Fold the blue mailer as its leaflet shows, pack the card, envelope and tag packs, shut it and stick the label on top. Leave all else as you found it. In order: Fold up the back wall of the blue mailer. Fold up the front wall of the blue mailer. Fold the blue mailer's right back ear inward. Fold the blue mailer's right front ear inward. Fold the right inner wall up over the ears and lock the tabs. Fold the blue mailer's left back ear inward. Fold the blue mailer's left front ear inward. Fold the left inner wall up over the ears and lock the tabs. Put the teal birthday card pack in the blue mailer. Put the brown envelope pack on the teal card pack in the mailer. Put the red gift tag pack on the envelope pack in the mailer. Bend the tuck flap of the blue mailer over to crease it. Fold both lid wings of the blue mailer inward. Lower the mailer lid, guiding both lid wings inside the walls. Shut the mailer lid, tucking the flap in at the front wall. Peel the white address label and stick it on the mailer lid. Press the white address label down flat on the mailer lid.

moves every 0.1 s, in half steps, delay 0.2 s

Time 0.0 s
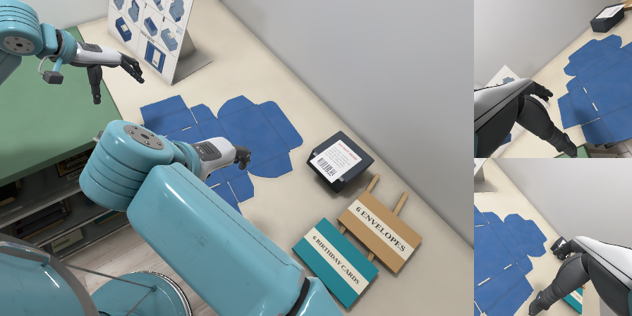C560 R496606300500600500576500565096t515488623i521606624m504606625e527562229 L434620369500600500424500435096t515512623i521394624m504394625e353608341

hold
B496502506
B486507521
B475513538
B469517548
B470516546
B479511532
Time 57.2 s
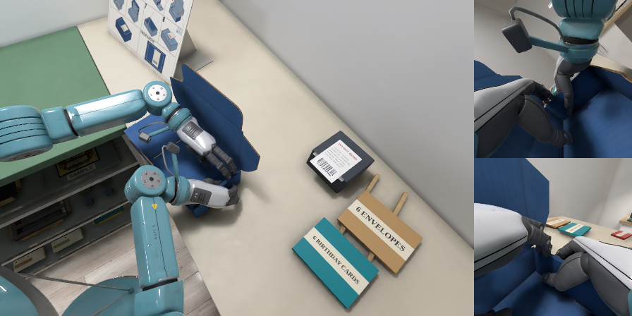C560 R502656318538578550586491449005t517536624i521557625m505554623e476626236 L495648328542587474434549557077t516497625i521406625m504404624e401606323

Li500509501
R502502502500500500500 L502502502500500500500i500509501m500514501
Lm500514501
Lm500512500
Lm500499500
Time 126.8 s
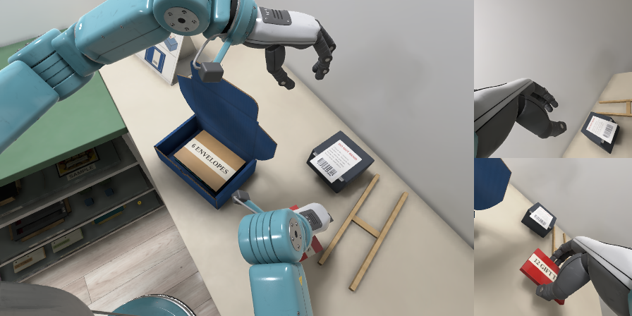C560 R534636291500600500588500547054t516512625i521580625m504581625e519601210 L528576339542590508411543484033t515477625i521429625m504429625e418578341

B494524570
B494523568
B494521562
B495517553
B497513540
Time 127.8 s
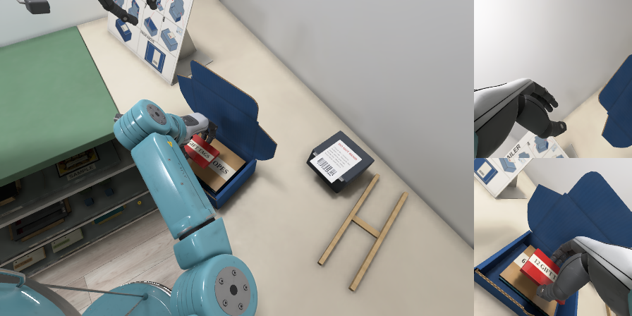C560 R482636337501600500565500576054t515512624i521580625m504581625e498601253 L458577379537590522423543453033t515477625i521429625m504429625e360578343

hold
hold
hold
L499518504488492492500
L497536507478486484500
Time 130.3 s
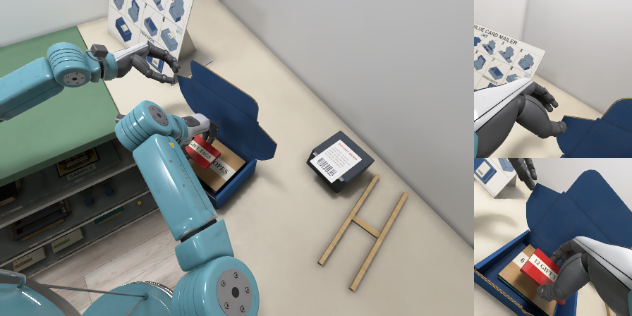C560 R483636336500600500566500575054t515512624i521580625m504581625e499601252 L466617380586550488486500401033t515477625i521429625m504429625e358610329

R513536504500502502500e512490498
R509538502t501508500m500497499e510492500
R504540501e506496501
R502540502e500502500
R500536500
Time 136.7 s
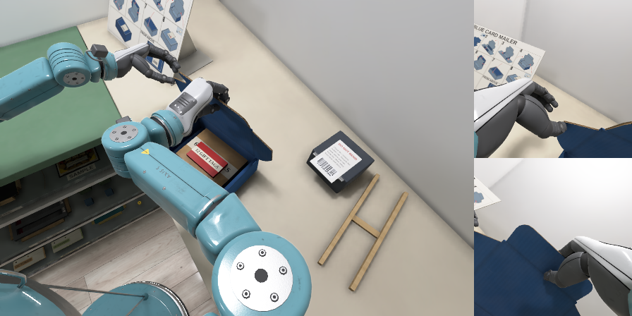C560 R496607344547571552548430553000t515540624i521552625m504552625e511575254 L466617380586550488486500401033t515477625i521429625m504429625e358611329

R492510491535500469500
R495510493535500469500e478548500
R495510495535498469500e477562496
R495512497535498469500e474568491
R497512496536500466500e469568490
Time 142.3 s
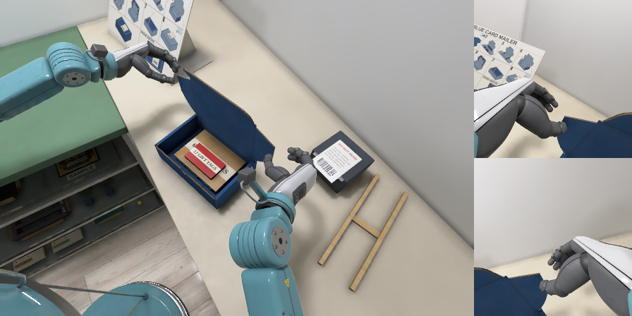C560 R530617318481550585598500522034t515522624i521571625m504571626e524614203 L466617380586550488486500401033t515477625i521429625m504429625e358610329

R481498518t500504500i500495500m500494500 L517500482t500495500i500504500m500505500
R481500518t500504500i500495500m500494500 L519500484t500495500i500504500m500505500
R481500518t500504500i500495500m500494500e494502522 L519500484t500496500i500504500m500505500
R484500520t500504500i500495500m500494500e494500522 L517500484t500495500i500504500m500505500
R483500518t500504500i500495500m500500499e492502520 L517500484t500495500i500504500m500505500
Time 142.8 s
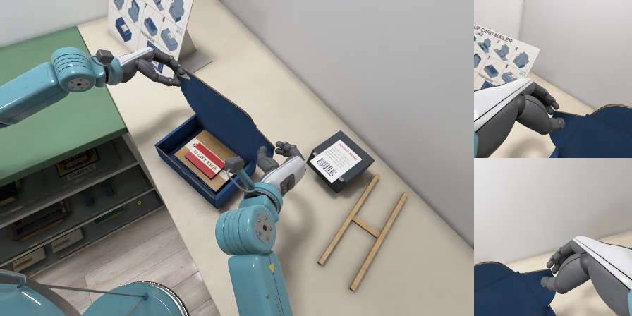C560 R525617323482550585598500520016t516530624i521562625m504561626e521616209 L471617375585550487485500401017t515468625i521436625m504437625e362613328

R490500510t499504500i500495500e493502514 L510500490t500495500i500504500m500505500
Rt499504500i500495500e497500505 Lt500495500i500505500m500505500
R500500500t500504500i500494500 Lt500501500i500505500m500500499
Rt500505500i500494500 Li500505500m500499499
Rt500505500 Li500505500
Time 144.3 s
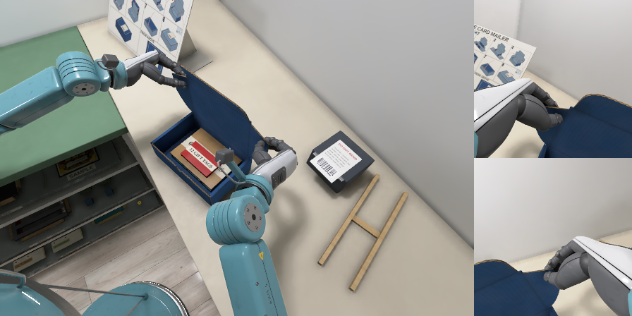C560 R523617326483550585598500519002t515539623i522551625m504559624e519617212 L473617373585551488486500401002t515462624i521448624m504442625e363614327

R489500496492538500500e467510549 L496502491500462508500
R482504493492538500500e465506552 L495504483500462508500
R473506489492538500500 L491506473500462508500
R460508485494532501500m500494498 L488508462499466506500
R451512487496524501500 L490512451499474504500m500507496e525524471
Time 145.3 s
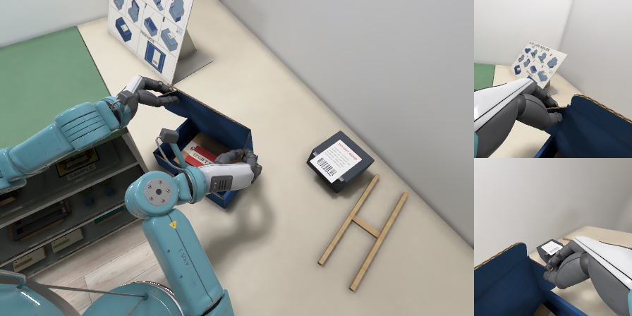C560 R508622321526553581595500469000t517539623i521554626m505555623e499624229 L468619358579553532537501407000t516459623i522447625m504441625e376629311

R470548484514496497500e493524463 L487566468502502487500t500488495m500506498
R475552485514492497500t498512495e500520459 L489574474500506490500
R477564486510490498500 L487590476497508495500
R481574487506490499500t495512496 L490594480497508496500e454510473
R485576489504490499500 L492594481495510497500e458506476
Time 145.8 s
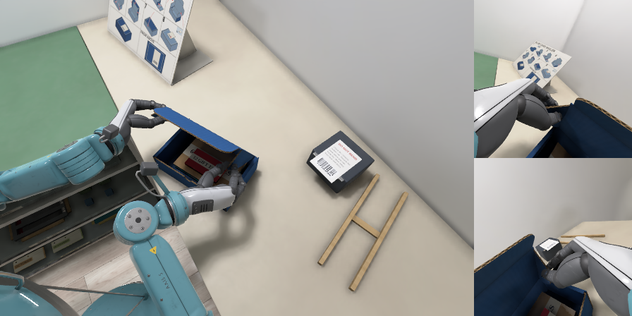C560 R502629316529540587595500469000t522541623i521556627m504556623e497629223 L464626352585539535537502407000t517458622i522446625m505439626e367634303

R495544495t498508497i500489495 L495574487496508499500e472502481
R497520496500496500500t499509496i500488495 L496550491
Rt498498502i501498499m500499502
hold
Rt498499502m500498502
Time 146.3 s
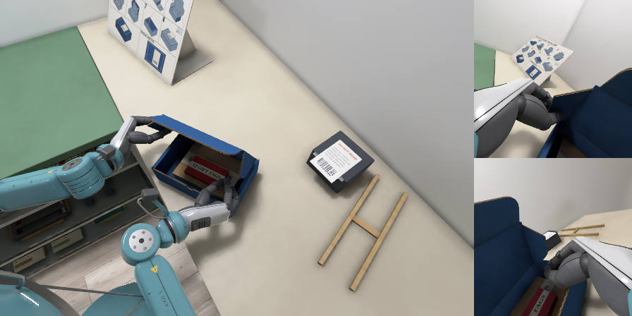C560 R499641313524537590597500474000t517543623i522553626m504556624e496632215 L462636349588534532533502406000t518458623i522446626m505440625e358635298

Rt499502501m500496501 L500502502500500500500
Rt500502500m500499500
Rt500509497i499493498m500498498 L502506502
R500500500t501515494i498489496m500496497
Rt502516493i498488495
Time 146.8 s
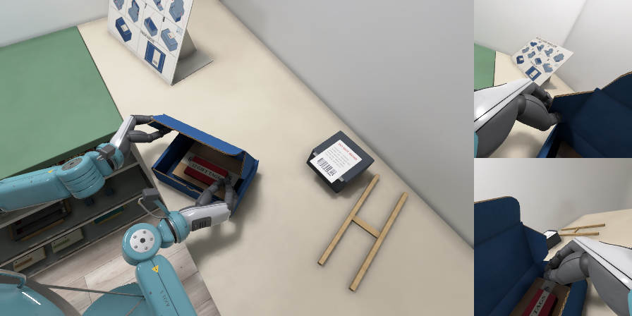C560 R499641314524538589597500474000t515543625i522552626m504553625e496632215 L462636350588534533534503406000t516459623i522447625m504441625e358635298

Rt502508497i499492497m500498500 L504516497496502503500t501487495i499508496
R500502502t501501499i500496499m500501501 L503536493493504505500
R501502504i501497499 L504548491489504508500
L503546493t500488496
Ri500497499
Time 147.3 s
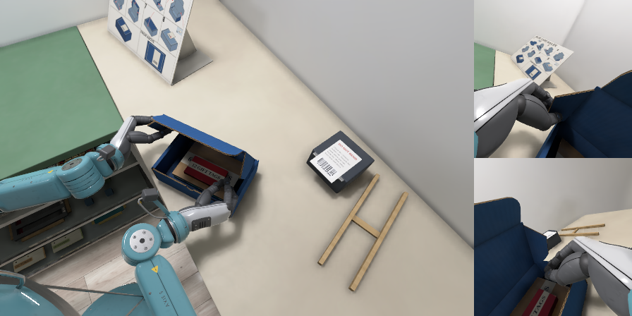C560 R499641313524538589597500474000t514543624i521552626m504552625e496632215 L462636349589534532533502406000t518459623i522446625m505441625e358635298

hold
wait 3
R503502504
hold
hold
hold
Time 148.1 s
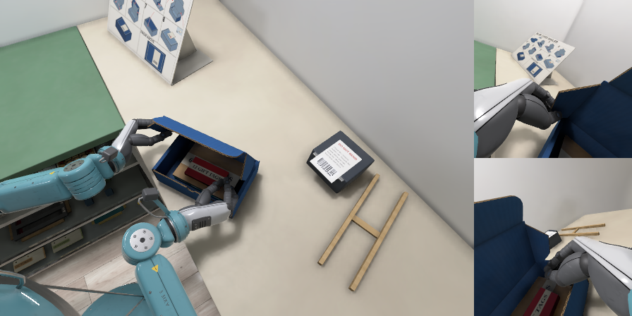C560 R499641314524538589597500474000t514543624i522552626m504552625e496632215 L462639349588536531533500406000t518456623i523444625m504447623e358635297

R508496478t501502499i500498499m500501500 L504520499t499494498i498507498
R515490454t501494501i500506501m500507501 L504516499496502503500t500499500i500501500
R524484444500498500500t500484501i501515502m500514501 L502512498t500501500i500499500m500499500e497496507
R529478451498492500500t500480500i500519501m500514500 L499506496498502500500t500502500i500499500m500498500
R538472468494482499500i499516500m500512500e563472449 L480498492t500502500i500499499m500497500
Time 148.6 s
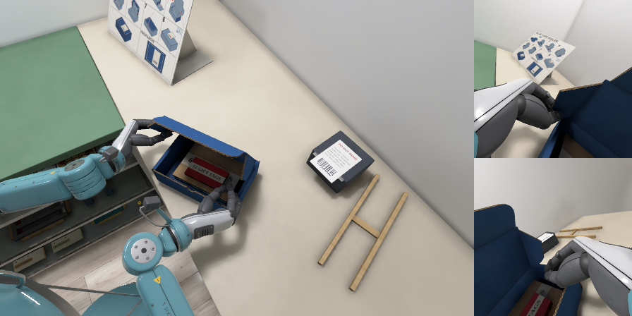C560 R502639306523538590597500475007t515537624i522558627m504559625e500632208 L462640349588537530533499406000t518457623i523442626m504447623e358635298

R548464484490472500500i499507499 L460492484t500503500i500498499m500497500
R554458493488466500500t501498500i499502499 L453480481499496504500t499510501i500493500m500491501
R552458496488464500500i500499499 L462468481497490507500t498516501i499488500m500485502
R551460500488468500500 L478454484496486511500t498515501m500488502e516504501
R549462509490474500500 L493446487495482513500e546510507
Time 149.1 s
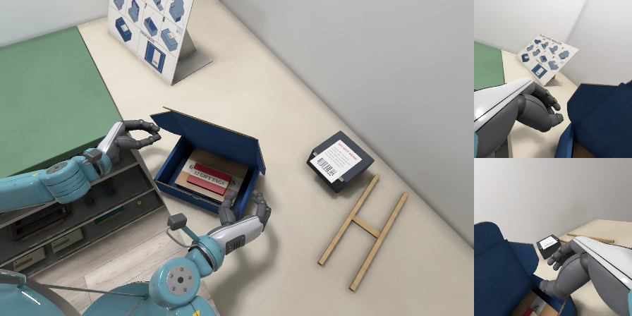C560 R512631302504545589600499496034t515522624i521571626m504571626e515624197 L454637346587539531534499406011t517464623i523438625m504439623e352634297

R544464524494484501500 L500440490493480516500e569512507
R537470531 L500444490493480514500t499502500m500499500e574510504
R521484522 L498466492496488509500
L500490498i499499500
R500500502500500500500
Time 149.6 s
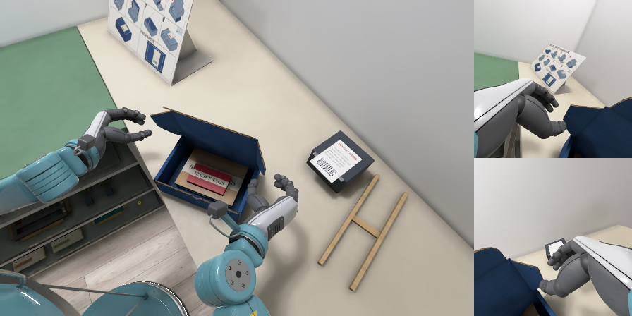C560 R523622307489550586599500512034t515522624i521571626m504571626e527611195 L451623343575551542549499413032t515477624i522430625m504430625e365636297

L500500500
Rt500502501i500496500m500497500 L500498502500502500500t500498500i500502500m500502500
R498498502t500504501i500494500m500494500 L502490510500516500500t500496500i500504500m500504500
R497496505t500505500i500494500 L505482517500528500500m500504500
R493496516t500506500i500494500m500494500 L515484513500522500500t500496500i500504500m500504500
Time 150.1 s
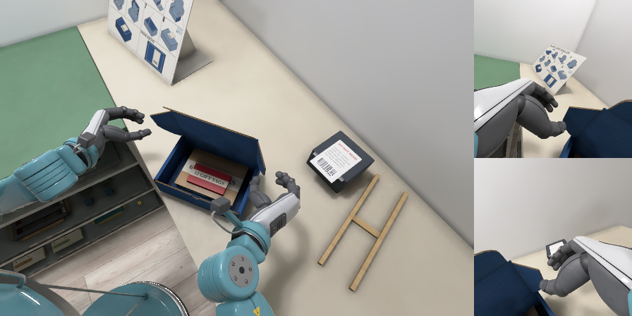C560 R523622307489550586599500512031t515523625i521569626m504569626e527611195 L452623343576551541548499412031t515476624i521430625m504430625e365636298

R493496526t500506500i500494500m500494500 L525492505t500497500i500504500m500504500
R494494530t500505500i500493500m500494500 L533498500t500497500i500504500m500504500
R492494530t500506500i500493500m500494500e498498533 L532498498t500497500i500504500m500504500
R490494531t500506500i500493500m500494500 L532498498t500497500i500504500m500504500
R493496528t500506500i500493500m500494500 L530498498t500497500i500504500m500499500
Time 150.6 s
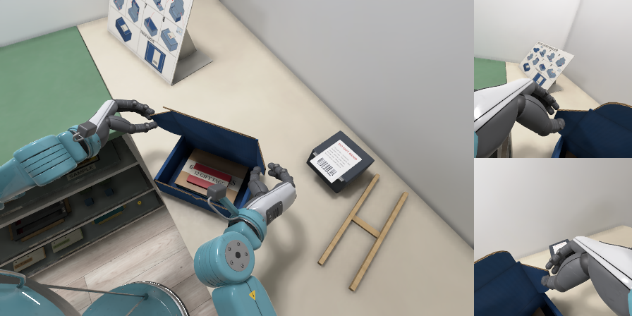C560 R521620313489550586599500512011t515532625i521558626m504559626e526612202 L458620345580551532537499407018t515470624i521437625m504437625e367634302

R495496517t500506499i500496499m501500499 L520498498t500497500i500504500m500499500
Rt500506500i499498499 Lt500497500i500504500
Rt500504499i499494498m500498499 Lt500496500i500505500
R500500500t501510497i499489497m500494499 Li500505500
Rt502515493i499485494m500491497 Lt499497500i500505500
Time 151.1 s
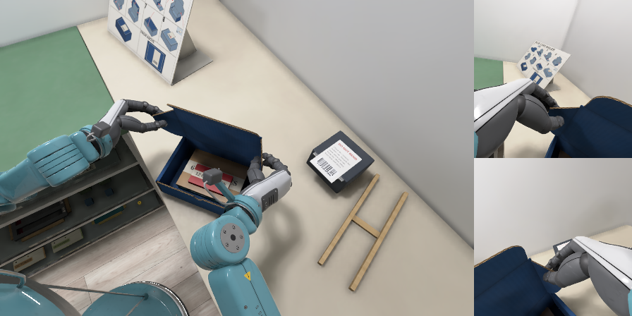C560 R520619317489550586599500512002t515539625i521554626m504557625e525612206 L462619344580551532537499407012t516466624i521442625m504436625e372634302

Rt502518492i498485493 Lt499497500i500503500
Ri498487494 Lt500497500i500500499
Ri499488495 Lt500496500i500498500
Rm501495498 Lt500498499i500504499m500501499
Lt501491497i500509498m500504499
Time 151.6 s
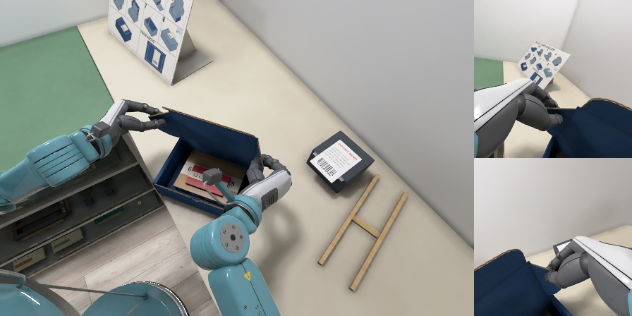C560 R520619317489550586599500512000t514539624i520551625m504553625e525612206 L462619344580551532537499407006t515462624i521446625m504437625e372634302

Lt501490496i499511497m500504499
R500500498 Lt501489496m500503499
Lt502488496i499510496m500503499
hold
hold
R496500503494508499500t503518493m500494497 L502502502498488502500e523500502
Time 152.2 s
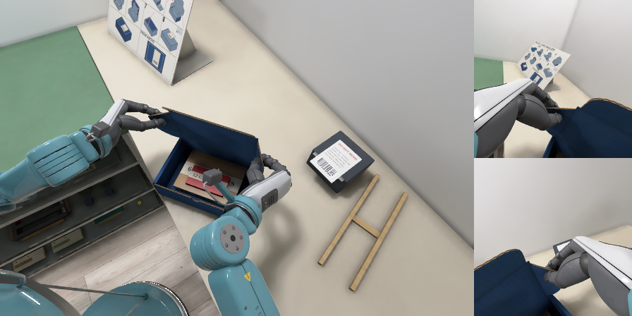C560 R520619317489550586599500512000t514539624i521551626m505553625e525612206 L462619344580551532537499407001t515460624i521448626m504440624e372634302

R491500508487516498500 L507502503497478505500
R484500513488520500500 L509502506495476507500
R478502515492522500500 L513504512495480507500t502487495i498511496m500503499
R475502515496524501500 L515504524495488507500t502485494i498512495m500504498
R471504518498526500500 L521506535495500507500t502485494i499513494
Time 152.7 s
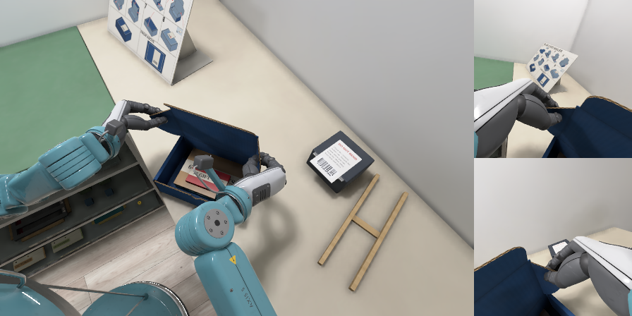C560 R519619318500556583600500501000t515539624i521551626m504553625e523613213 L463619346573554541550499413000t515459624i522448626m504440625e379634302

R467504521500526500500e459508559 L524508540499510504500i499514494
R464506522502524500500 L526508540500518500500
R462506524504522499500 L529510535501522496500
R460506524504518499500 L533512530501522496500
R469506518502510500500 L525512515e491492516
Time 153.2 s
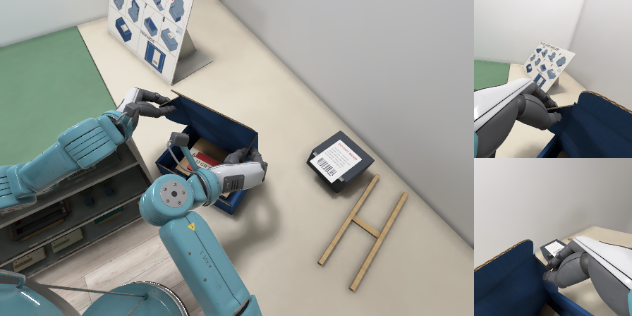C560 R512620322522555581597500474000t517539624i521554627m505551624e510616230 L469620356574556536544499410000t515458623i519446626m504441624e382631306

hold
R491502508t499517493m500497499
L509506494498504500500t500487495
hold
hold
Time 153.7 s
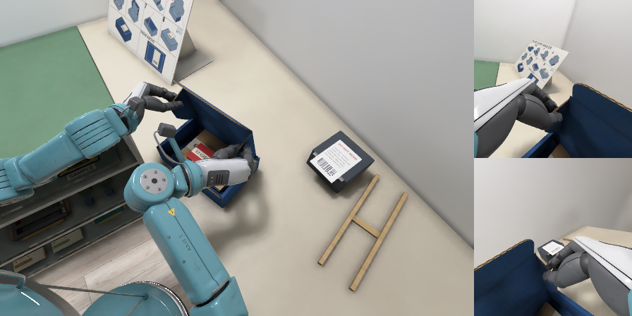C560 R510620324527554580595499468000t517539624i521555627m504551624e506616234 L471621359577555533540500408000t516459624i519445627m504444623e381630309

R491502506498490502500 L511506492498494500500
R491502508498488502500 L512506489498484500500
R491502508500486502500 L514506487498478500500e539498492
R491502508500486502500t498517493 L514506489500478500500e533490504
R491502508500488502500 L511506492500488500500e522492506
L509506494498498500500t498487495i501518493
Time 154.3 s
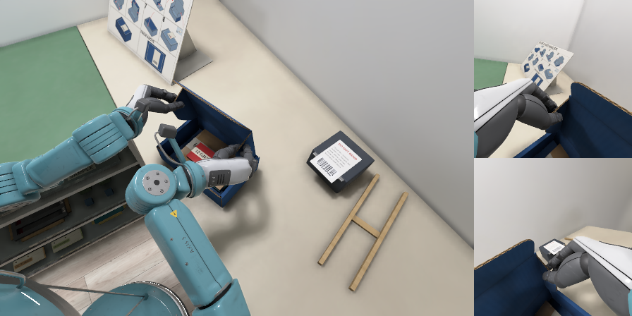C560 R509620324523554581596499473000t517539624i521555627m504551625e507616232 L471621358571555544552499415000t516459624i519445627m504444623e388630307

hold
hold
hold
R481512496502496502500t497517493 L500510482502504498500
R471524487506498499500e492514489 L492520471503506495500
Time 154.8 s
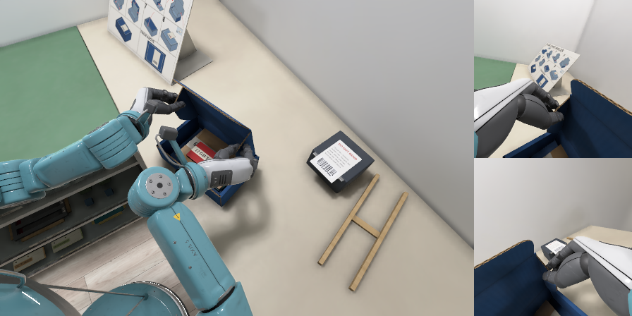C560 R509620324522554581597499475000t517539624i521555627m504552625e508617232 L471621358569555547557499418000t519460624i524445627m504444623e389629308

R468532482508498498500e492518481 L487528468503506493500
R470536484508496500500 L490532469504506491500
R473540485508494500500e482532469 L490536471504506491500
R473544487508494500500e475540464 L492538471505506493500
R475546489508492500500e470540461 L495540475505506493500
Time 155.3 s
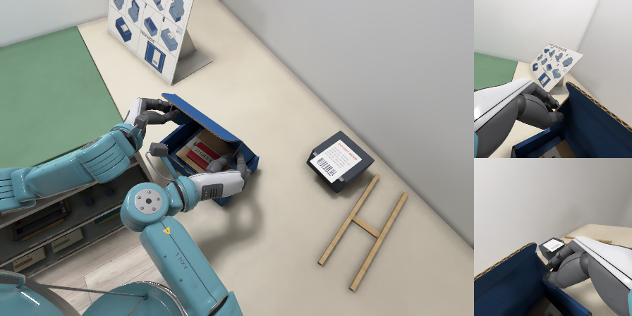C560 R505625319524548584596499473000t515538624i521555627m504552625e505622226 L467626353572549549556499417001t519460624i525445627m504444623e380633303

R478546490508492500500e472536461 L495542476504508491500
R482546491508492500500e480526463 L494542481505512493500
R484548493506490499500e492516469 L495544485503514495500
R489548494504490499500 L495544487501518496500
R491546496502490502500 L496544489501520496500
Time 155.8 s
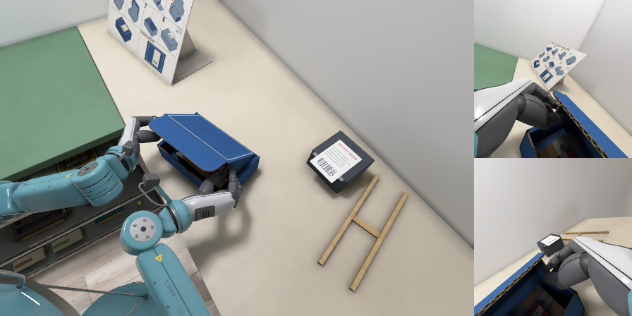C560 R501635315524539589597499474001t513538624i521555627m504552625e500630217 L463635349577541549553500415001t517461624i525445627m504444623e370636299

R491532498 L498530492
Rt503518493
hold
Lt500485494i494518492
Lt500489496i495515494
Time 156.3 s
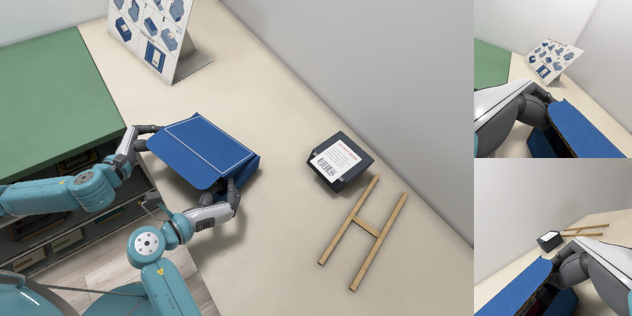C560 R501641314522536591597499477001t513537624i521555627m505552625e500631214 L462640348582537543547500412001t516461624i525445627m504444623e364635298

Lt500496499i500505499
Rt504519493i498483493 Lt501501500i503500500m500499500
Lt500501500i502499500m500498500
Lt499502500i502496500m500497500
Lt499501500i501497500
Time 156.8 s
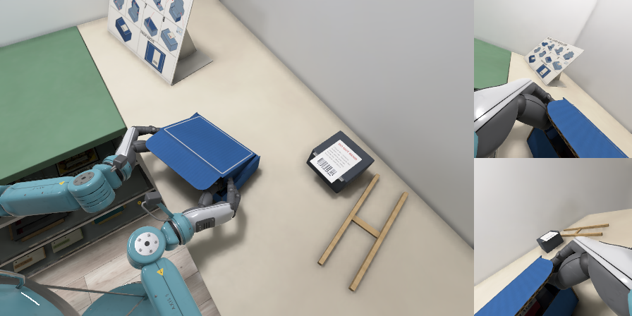C560 R501641314522536591597499477001t513537624i520554627m505552625e500631214 L462641347582538543546500411004t517462625i525444627m504443623e364635298

Lt499505499i501492499m500493501
Lt498512499i499484498m500485502
Rt505519493 Lt498516499i497479494m499479502
Lt499518500i497476494m499472503
Lt500517500i496480497m499467501
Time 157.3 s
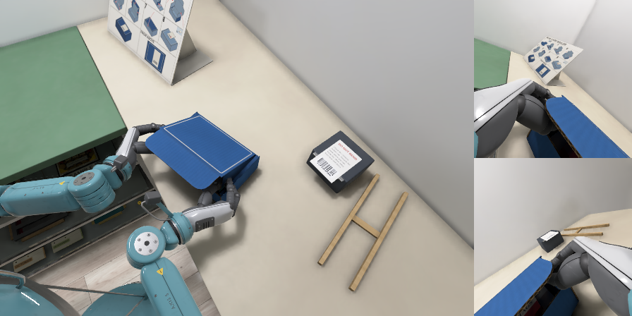C560 R500641314521536591597499478001t513536625i519554626m505551624e500631214 L463641347583538542545499411023t516471624i525432626m505435622e364635298

Lt500517501i498487502m499466499
Lt500512500i499496503m500484499
Rt505520493 Lt500507500i500499503m500502501
L498498498500502500500m500511502
L480486484500508500500m500511501e467492509
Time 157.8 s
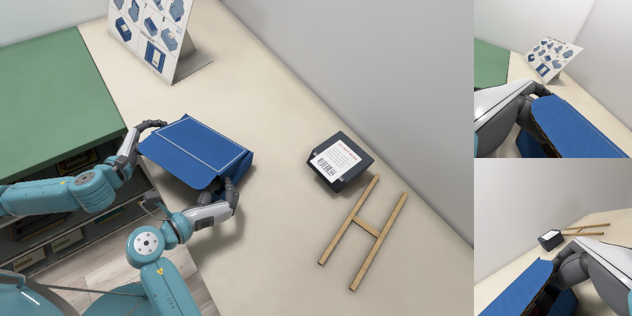C560 R500641314520536591598500478000t513537624i519552626m505551624e500631214 L463642347583539541545499411078t515495625i521409625m504396624e364635299

L461474467500514500500i500501500m500507500e439484512
L449470467500516500500
L445474480500516500500
L443482509
L442490534e431458524
